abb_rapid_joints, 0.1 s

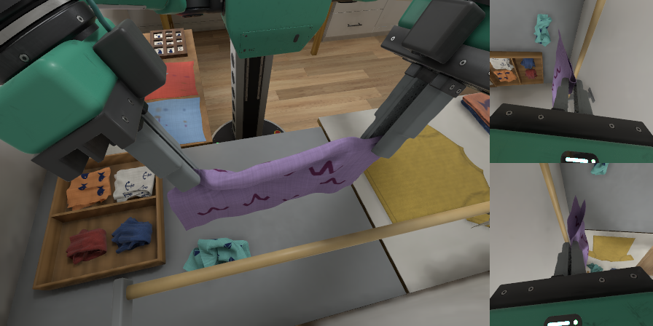R joints 119 44 -95 67 -61 86 -67, 715 -309 534, 27 41 -87, -95 1 -30, 2. L joints 109 3 -76 54 -81 83 -38, 720 -105 532, 26 -43 -87, 96 1 29, 10. Torso joints 651. Base. Camera 826 -283 719, -50 15 -85, 24 97 3
T_ROB_R: MoveAbsJ [119.1,44.5,-95.1,67.3,-61.4,86.2,-66.5], vmax, fine, tool0;
T_ROB_R: g_MoveTo 2.2;
T_ROB_L: MoveAbsJ [109.5,2.9,-76.3,53.7,-80.5,82.7,-38.3], vmax, fine, tool0;
T_ROB_L: g_MoveTo 9.6;
Set_torso [650.9];
Set_base [0.0,0.0,0.0];

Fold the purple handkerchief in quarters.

T_ROB_R: MoveAbsJ [118.9,46.2,-94.8,72.0,-60.1,87.0,-62.8], vmax, fine, tool0;
T_ROB_R: g_MoveTo 0.3;
T_ROB_L: MoveAbsJ [108.5,6.3,-75.9,60.1,-78.9,84.1,-34.3], vmax, fine, tool0;
T_ROB_L: g_MoveTo 1.0;
